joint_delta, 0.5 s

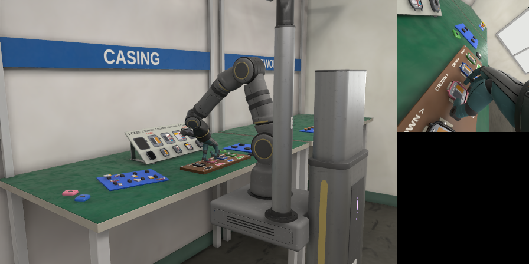R joints -3 11 -5 120 -42 60 120, 398 -113 19, -1 1 -100, -11 -99 -1, 24, tips 13 14 91, 13 65 92, 5 36 62. Torso joints 417. Base. Camera -472 998 364, 64 -76 -15, -77 -64 -2

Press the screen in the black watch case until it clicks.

R500459501480517548457501t500500500i500500500m500500500 B500500500
